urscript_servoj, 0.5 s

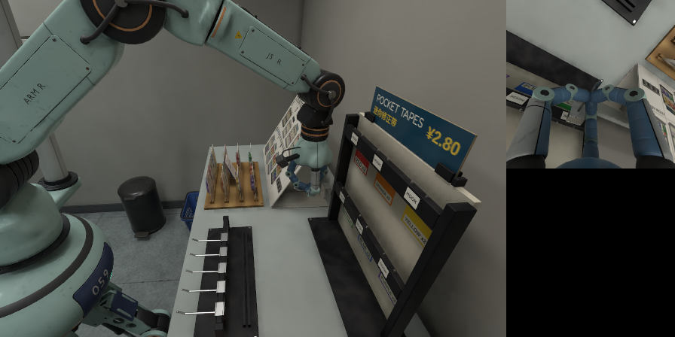R joints -11 39 75 -2 59 -78, 577 112 155, -1 -1 -100, 1 100 -1, 0, tips 0 -10 132, 6 4 132, -5 4 132. Torso joints 287. Base. Camera 420 -374 530, 4 85 -53, 100 -6 -2
servoj([-0.1910, 0.6851, 1.3146, -0.0323, 1.0261, -1.3573])
rq_move(255)
set_thumb([0.000, -0.010, 0.132])
set_index([0.006, 0.004, 0.132])
set_middle([-0.005, 0.004, 0.132])
set_torso([0.287])
set_base([0.000, 0.000, 0.0000])

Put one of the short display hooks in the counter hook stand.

servoj([-0.1848, 0.7450, 1.1987, -0.0316, 1.0729, -1.3646])
set_thumb([0.000, -0.003, 0.127])
set_index([-0.004, -0.002, 0.124])
set_middle([0.005, -0.003, 0.123])
